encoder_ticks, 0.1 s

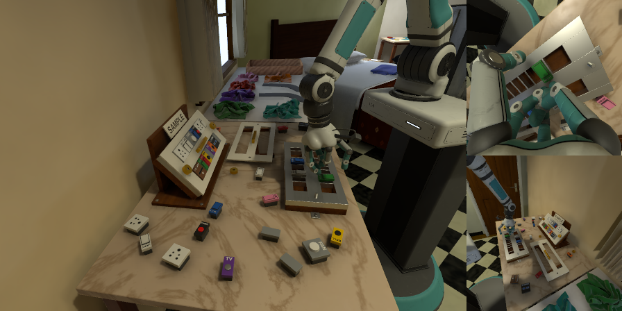R joints -13 23 126 10 41 25, 418 114 869, -19 7 -98, 92 -32 -20, 46, tips 0 -59 147, -20 7 91, 10 15 148, -10 14 148, 14 4 117. Torso joints 669. Base. Camera 779 683 1294, -13 -85 -51, -98 17 -5
1895,2314,3482,2158,2510,2331,46,0,-59,147,-20,7,91,10,15,148,-10,14,148,14,4,117,669,0,0,2048

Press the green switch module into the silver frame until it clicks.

1895,2313,3483,2158,2509,2331,47,0,-59,147,-20,7,93,11,15,148,-10,14,148,18,5,112,669,0,0,2048
